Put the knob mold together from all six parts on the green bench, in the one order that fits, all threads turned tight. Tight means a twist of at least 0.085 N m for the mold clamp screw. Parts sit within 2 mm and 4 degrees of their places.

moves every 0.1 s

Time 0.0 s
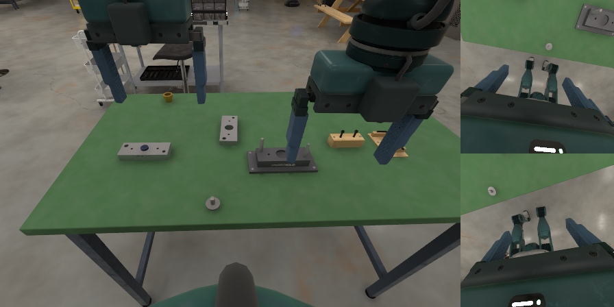C543 R537552303500600500600500498110e608511284 L474541323500600501600500498110e408500291 E501543

hold
B501500504
B505501516
B510502532
B516502547
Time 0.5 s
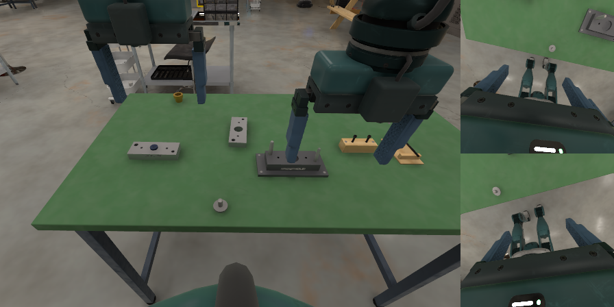C543 R535552304500600501600500500110e607511285 L472541324500600501600500500110e408500291 E501543

B519503559
B522504567
B523504572
B523504571
B521504567
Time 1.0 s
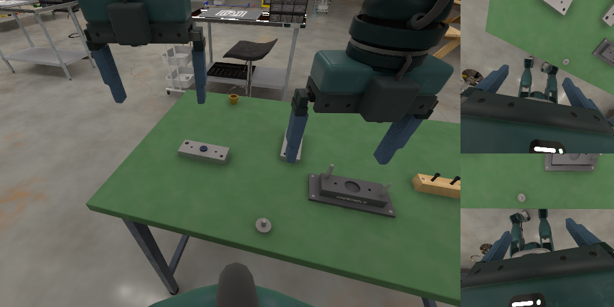C543 R534551305500600500600500500110e607510284 L470540324500600501600500500110e407499291 E501543

B519504560
B516503550
B511502535
B506501519
hold
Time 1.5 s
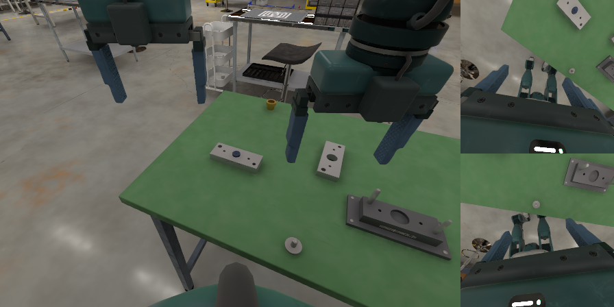C542 R537549304500600500600500498110e608508285 L474538324500600501600500498110e408497292 E501543

hold
hold
hold
hold
R500510500500503500460 L489500499500499500500
R500522500500506500460 L477500498500497500500
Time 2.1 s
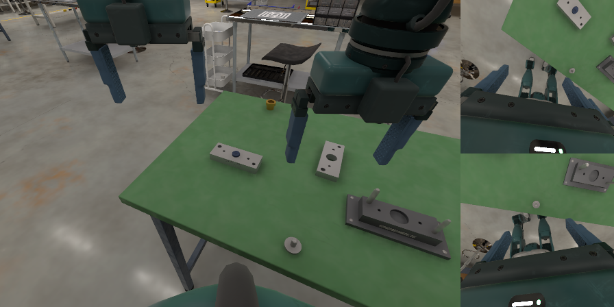C542 R537551304500600501600500496106e608508285 L473538324500600501600500498110e407498292 E501543

R499536499500508500460 L463500498500495500500
R498545499500510500460 L453500497500494500500
R499550499499512500460e502517506 L448500496499493500500e464512475
R499551500500513500465e501517506 L447500496499493500500e467512473
R499551500500513500500e501518507 L448499496500493500500
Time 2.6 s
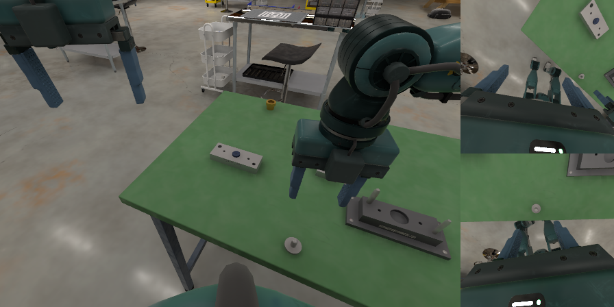C542 R537574304500600500597500477061e609517288 L449538322500600500600500509110e390504281 E501543

R499551499500513500500 L450499497500493500500
R498549499500512500500 L461500497499495501500
R498547499500511501500 L473500498499496501500
R499538500500509501500 L486500499
R500526500500507500500
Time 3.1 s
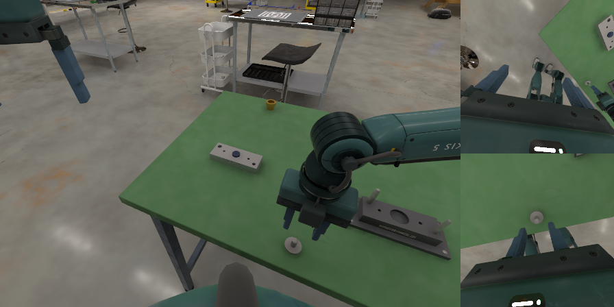C542 R536599304500600500590500457044e608528293 L431538321500600500598500518110e381510272 E501543

R500513500
hold
hold
hold
hold
R499506500
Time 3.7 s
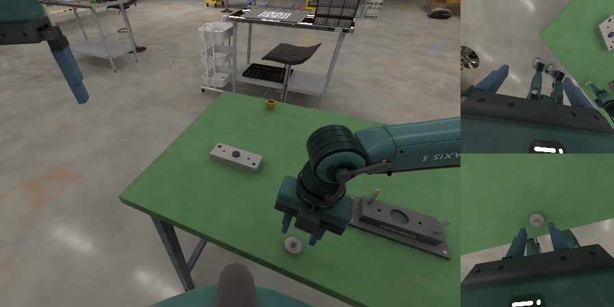C542 R536602304500600500589500454044e608530293 L431538321500600500598500518110e381510272 E501543

R499513500
R499517500
R499517501
R500515500
R500513500e498503502
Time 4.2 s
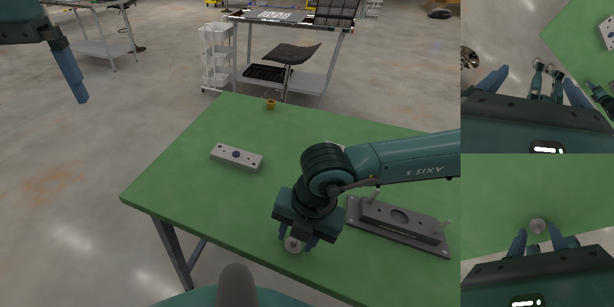C542 R535611304500600500589499454044e606535295 L431538321500600500598500518110e381510272 E501543

R500508500
hold
hold
R500500500500500500460
R500500500500500500460
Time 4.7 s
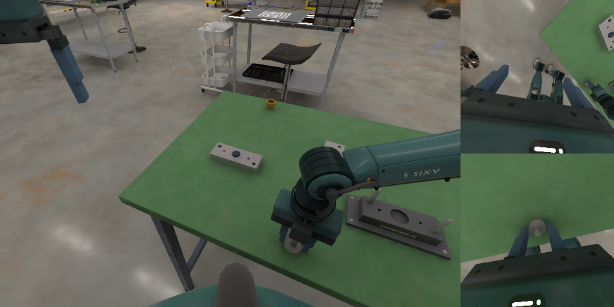C542 R535612304500600500589500454034e606534295 L431538321500600500598500518110e381510273 E501543

R500500500500500500462
hold
hold
hold
hold
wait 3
